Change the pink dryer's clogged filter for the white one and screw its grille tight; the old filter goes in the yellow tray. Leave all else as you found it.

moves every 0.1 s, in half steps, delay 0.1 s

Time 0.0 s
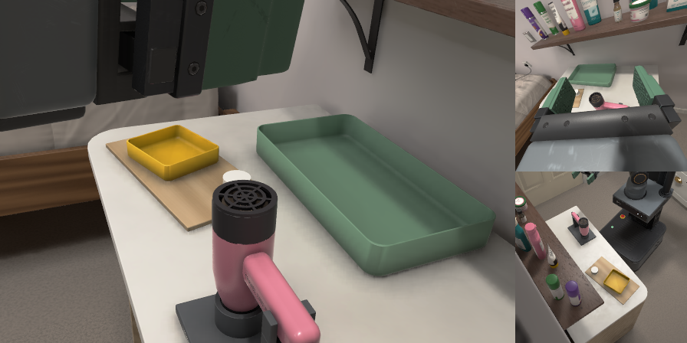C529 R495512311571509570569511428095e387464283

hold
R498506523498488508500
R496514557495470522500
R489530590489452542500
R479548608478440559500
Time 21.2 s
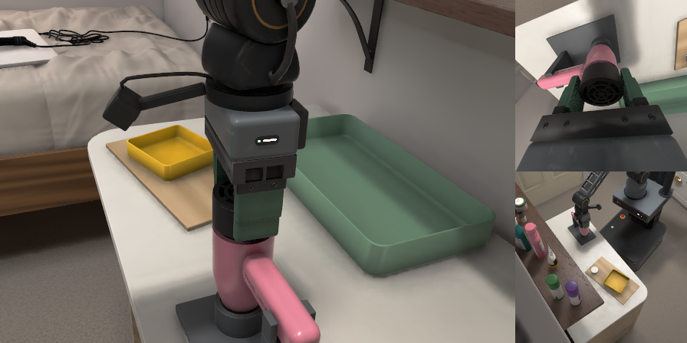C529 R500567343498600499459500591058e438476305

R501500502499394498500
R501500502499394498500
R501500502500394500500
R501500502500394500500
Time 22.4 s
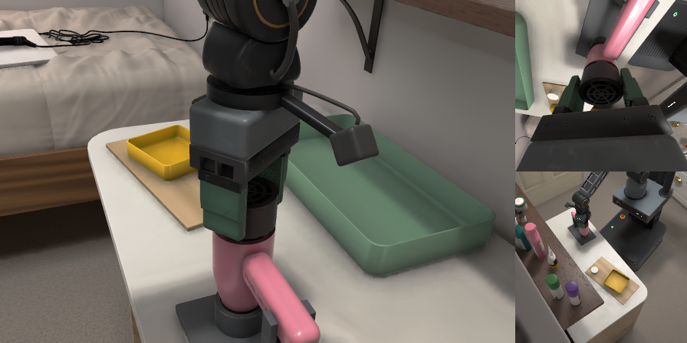C529 R500566343498600498459498409058e438476305

R500498500500438500500
R500500500500476500500
R500500500
hold
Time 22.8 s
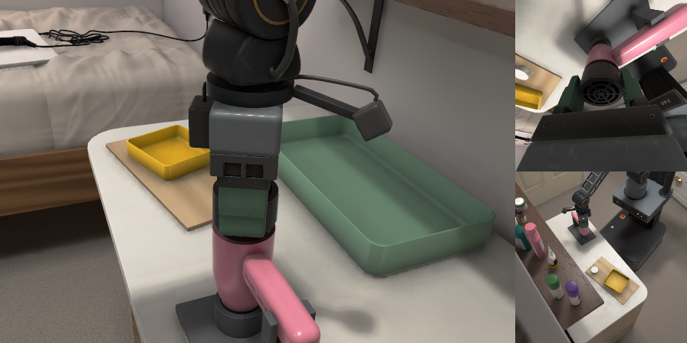C529 R500566343498600499495499400058e437476304

R500496500
R500478500
R500458500
R498446504500498500500
R492448510500492500500
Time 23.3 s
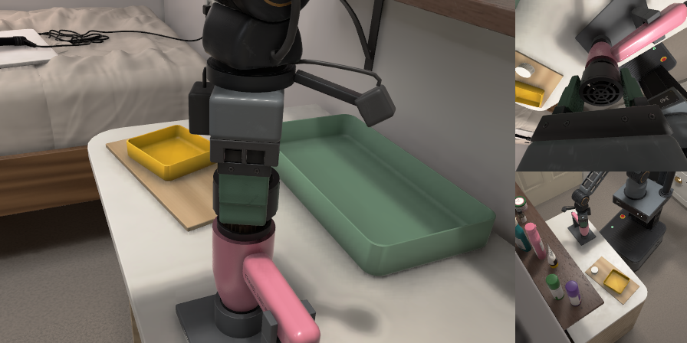C529 R500562343498600499495499400058e436475304

R483466525500482500500
R476486541500474500500
R467504552500468500500
R462516555500464500500
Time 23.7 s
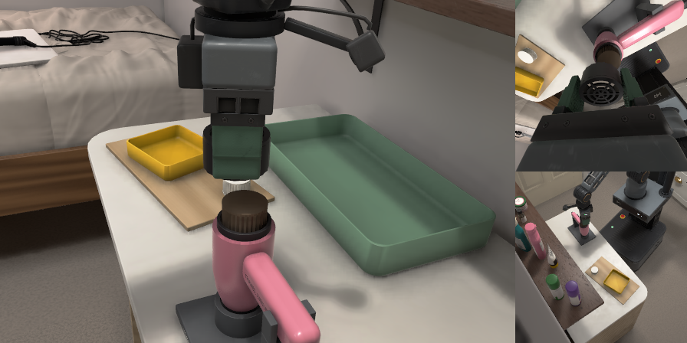C529 R497554348498600499507499400058e433473304

R459522555500462500500
R459530555500462500500
R458544553500462500500
R458562550500464500500
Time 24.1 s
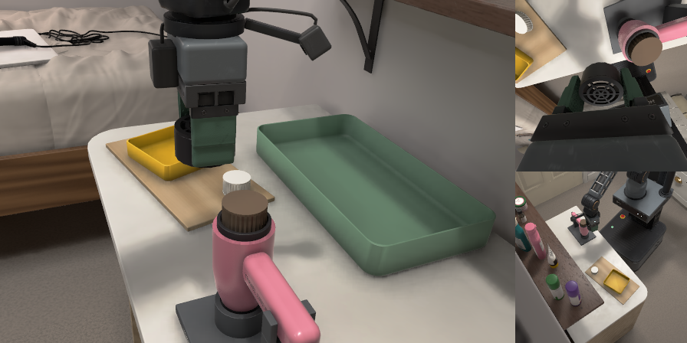C529 R489559359499600498533499406058e431474309

R461580544500470500500
R468594535500476500500
R477602524503482501500
R486602516503488501500
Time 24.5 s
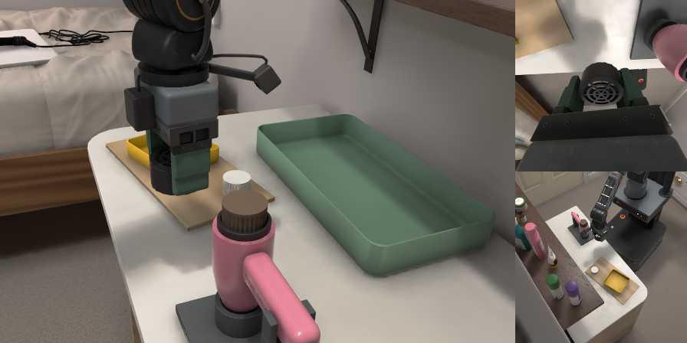C529 R481575368499600497554498416058e433479317

R491594508500492500500
R496580505
R498562501
R500546500
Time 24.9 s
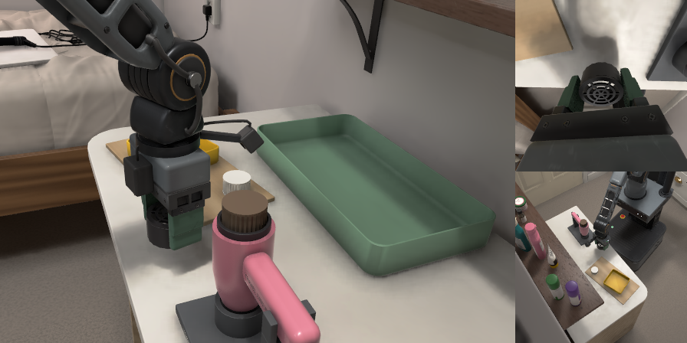C529 R479594371499600498559499419058e438487325

R500530500
R500516500502500499514
R500508500
R500504500
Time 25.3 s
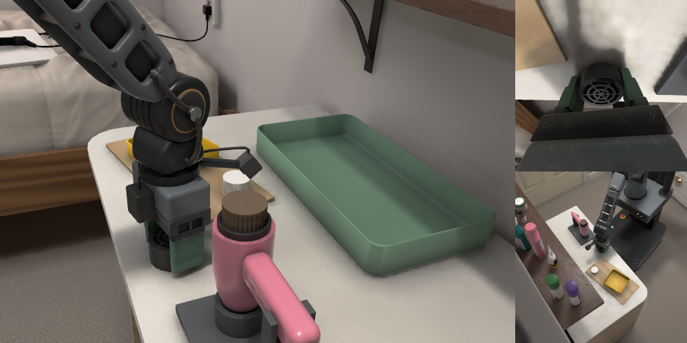C529 R478601371499600498559499419058e440491327

hold
hold
hold
hold
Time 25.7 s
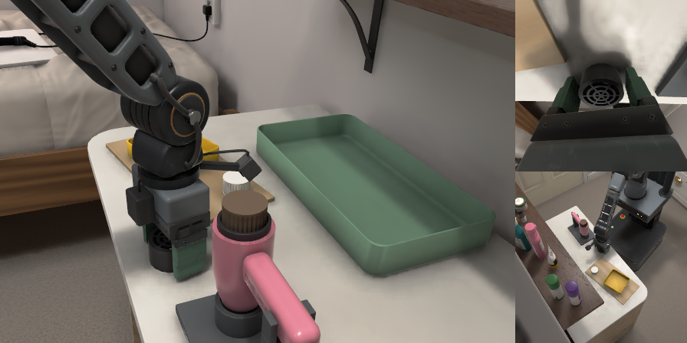C529 R478602371499600498559499419072e440491327

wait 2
R500476500
R500450500
R501420497
R502404496497502499500
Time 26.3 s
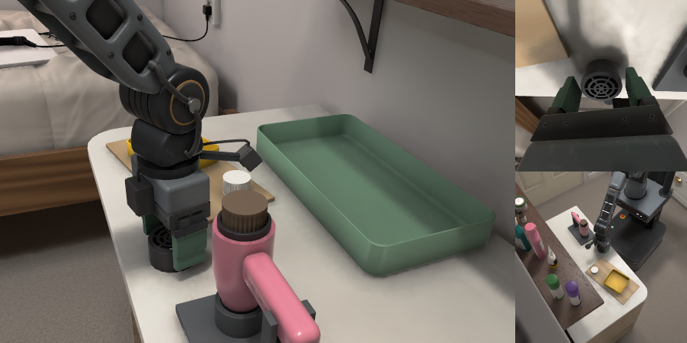C529 R479597371499600499559499419072e439488325

R510392489497504495500
R520390480495508489500
R532396468495514482500
R542406462496520474486
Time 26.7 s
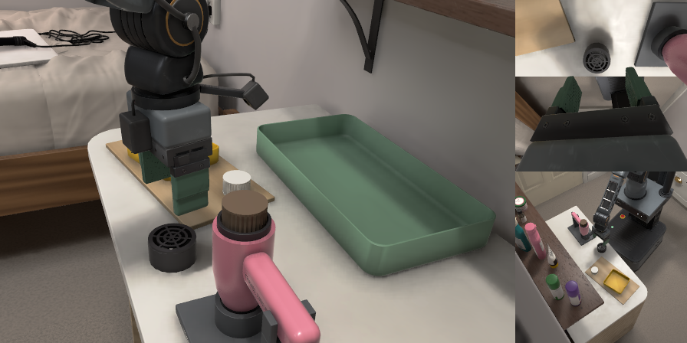C529 R481576368503600497557495418072e432479317

R549422457500522469500
R549440455501522468500
R549456455506522468500
R549468457507520467500
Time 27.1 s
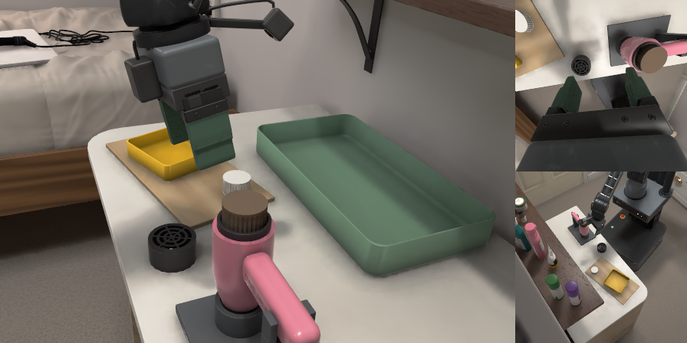C529 R490559360523597494542485410072e426472308

R544478458512518466500
R540486458515516467500
R535494461517512468500
R530502465518510469500
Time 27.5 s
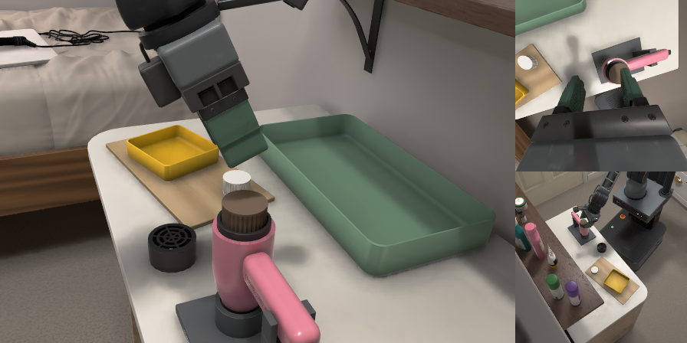C529 R500554351545589497525484405058e422469302

R518508472518506477500
R508512479518502484500
R500512486517500489500
R497512492513500494500
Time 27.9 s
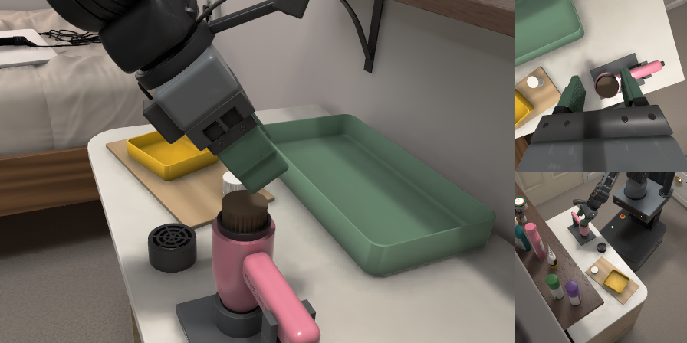C529 R504555345560580506519493402058e420467297

R498508497
R499504498502500499500
hold
hold
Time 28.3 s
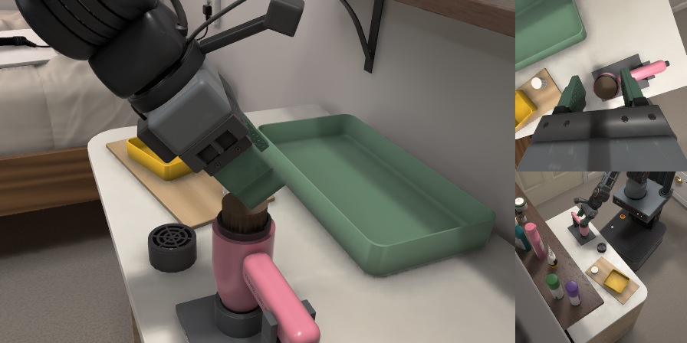C529 R504557344563577511518499402058e419467296

R507510496
R512522493499502498500
R508526495
R502522499500502500480
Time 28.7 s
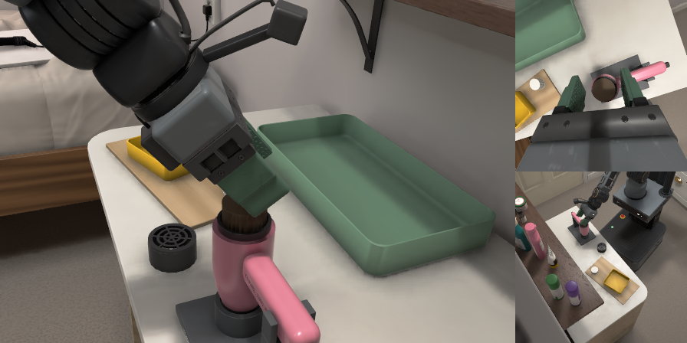C529 R505559343563577510518498402058e421467297

R500514500
R500508500
hold
hold
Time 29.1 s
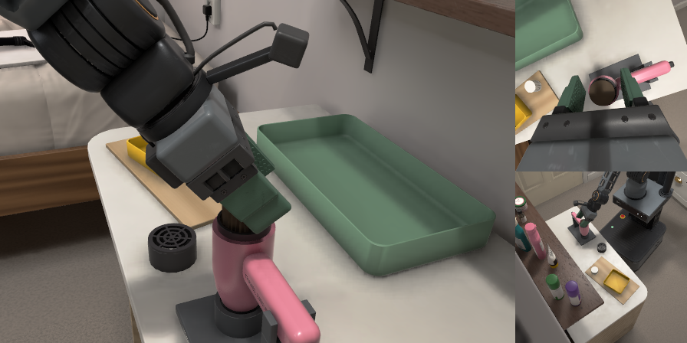C529 R505562343563577510517498401058e423468299

hold
hold
hold
hold
R501502497498500501511
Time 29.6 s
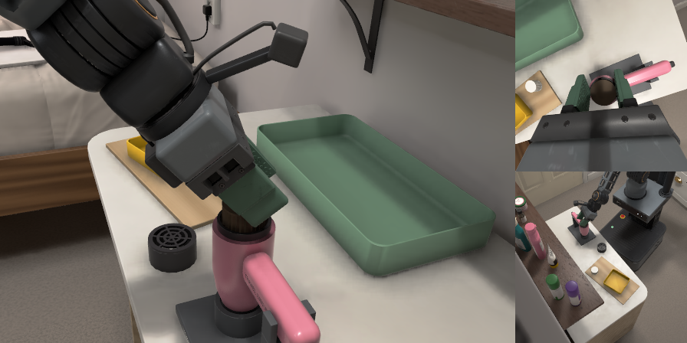C529 R505562343563577510517499401041e423468299

hold
hold
hold
hold
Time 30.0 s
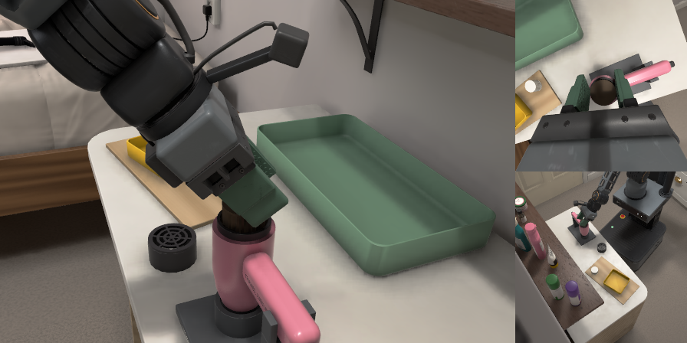C529 R505562343563577510517498401046e423468299

hold
R498500501
R495506503500498500500
R495508503
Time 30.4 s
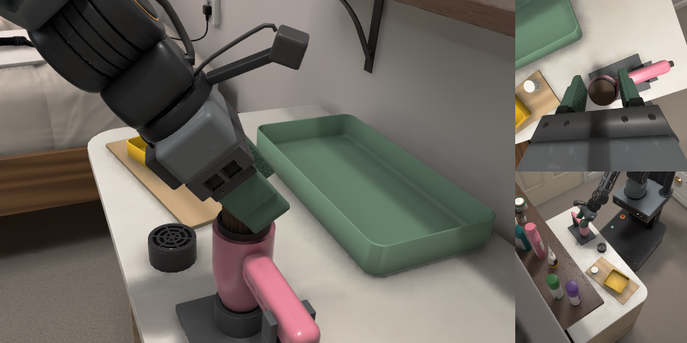C529 R505563343563577509517498402052e423468299

R498508504
R501506502500500500486
R500506500
hold
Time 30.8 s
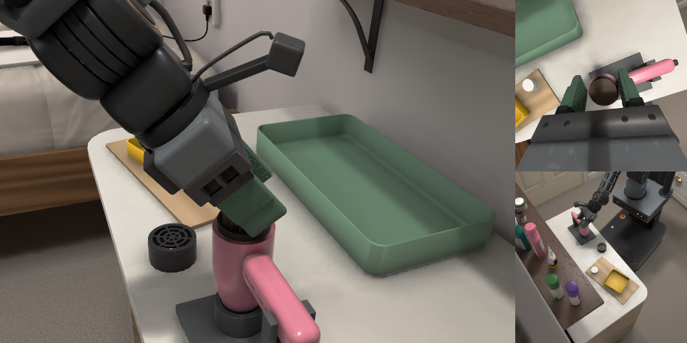C529 R505564343563577510518498402052e424469300

hold
hold
hold
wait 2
R500480500
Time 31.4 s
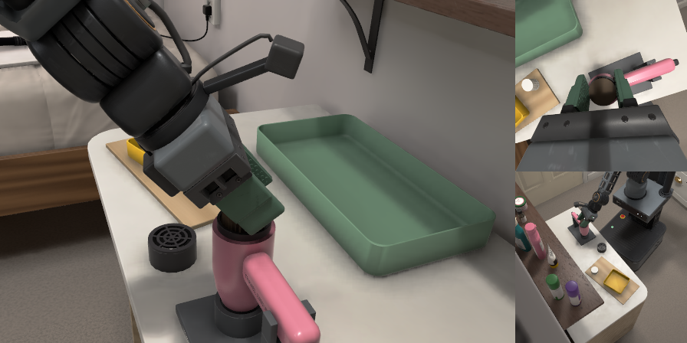C529 R505565343563577510518498402041e424469300

R499460503
R502448515500498500500
R506454532500494500500
R506470558499490498500
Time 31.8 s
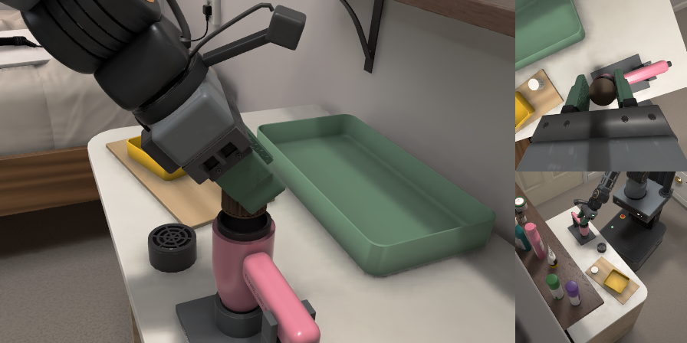C529 R505558344563577510518498402041e421467298

R504490581499486498500
R501508599499482498500
R499518607501480497500
R491526610501480497500
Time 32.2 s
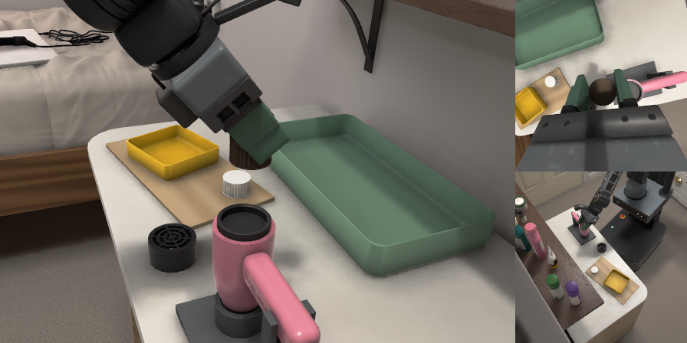C529 R506555360562577515528497404041e423470303

R486532608501482497500
R479536606499482498500
R474538604499480498500
R468540603500480500500
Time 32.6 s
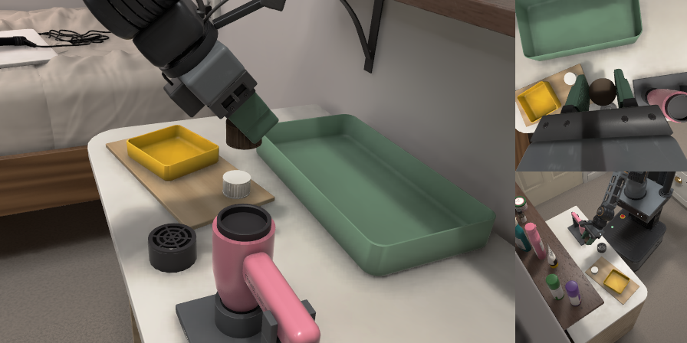C529 R503561382561576523540496408041e428476316

R463542599502482499500
R457544596500482500500
R451546595500480500500
R449544592501480502500
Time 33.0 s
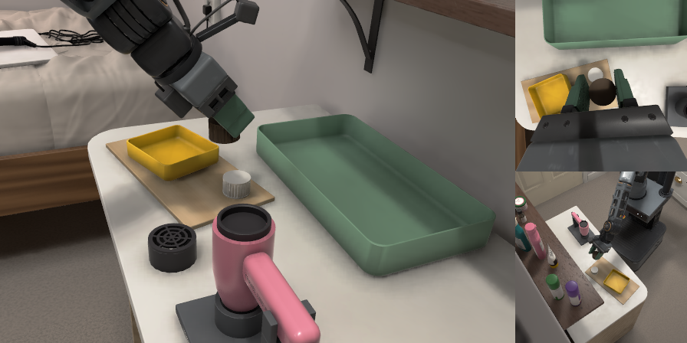C529 R496570403557576530552495415041e429485328

R444544588501480502500
R443542581502480503500
R443540574502482503500
R450532563502484503500
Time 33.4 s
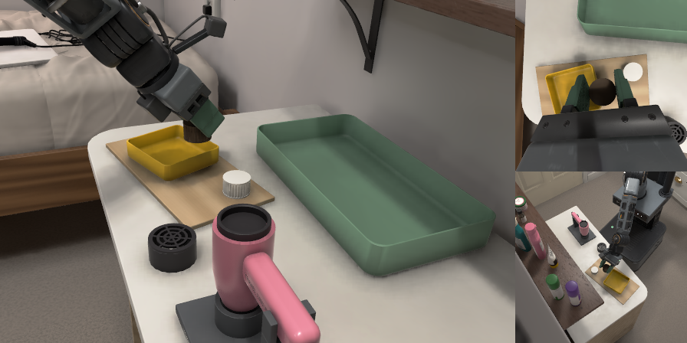C529 R484579422551577538564496423041e428495339

R455526552501486502500
R466518536501490502500
R476512525503492501500
R489506512
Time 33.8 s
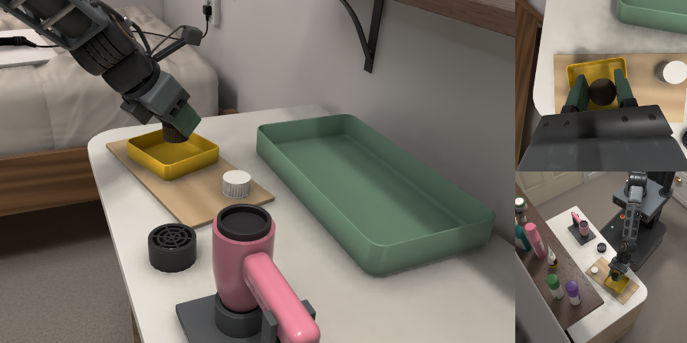C529 R475585433546578543571497429041e425501345

R496502505
hold
hold
R500516500
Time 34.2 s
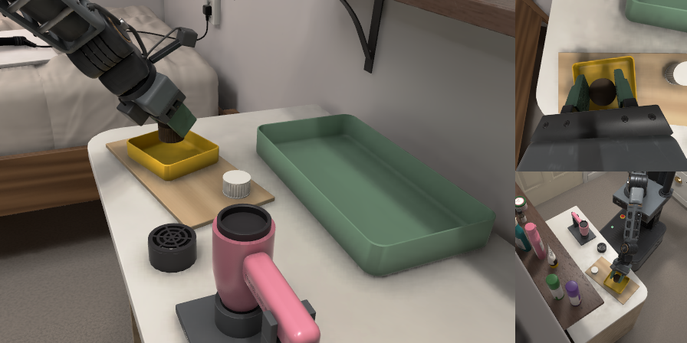C529 R473586435545577545572498431041e425502345

R501530502
R501538502
R501532502
R501526502
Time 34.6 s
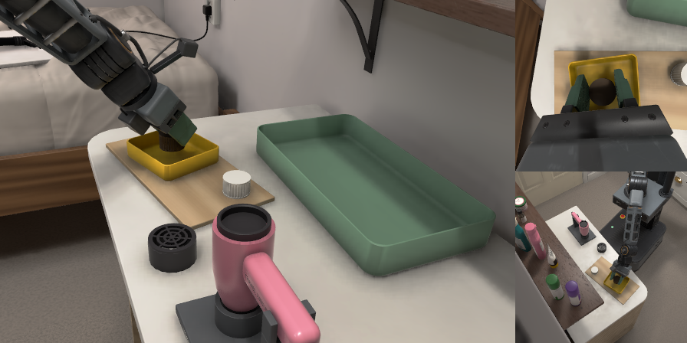C529 R473591435545577545572498431041e425505347

R499516503500500500513
R500510500
R500504500
hold
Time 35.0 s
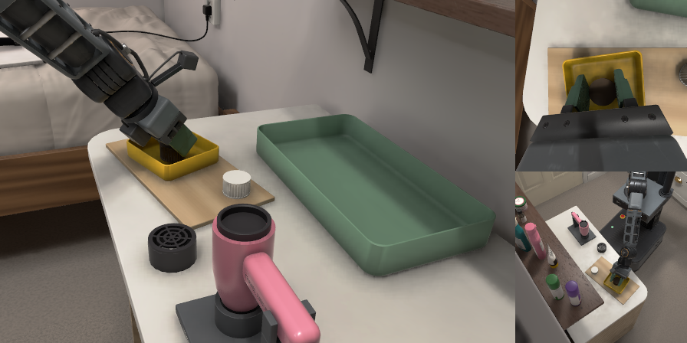C529 R473595435545577545572498431041e426508348

hold
hold
hold
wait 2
R500476500
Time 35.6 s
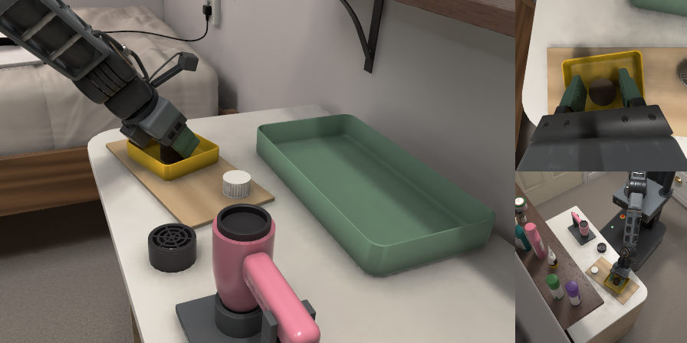C529 R474595435545577545572498431054e426508348

R502454499
R511446491500502500500
R526458481498506501503
R550472463498514501500
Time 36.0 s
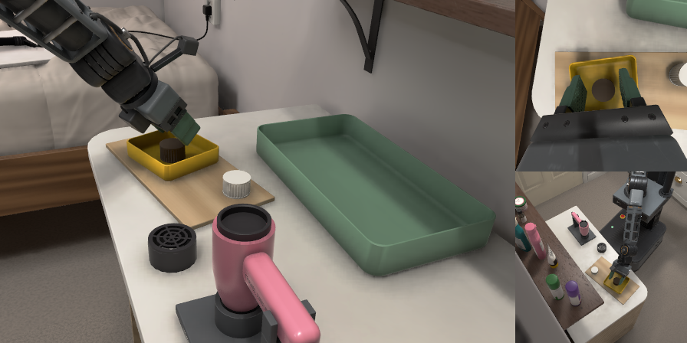C529 R474588435545577545572498430054e426504346

R568486447500520500500
R580500435500522500500
R579508431500524500500
R571514433500522500500
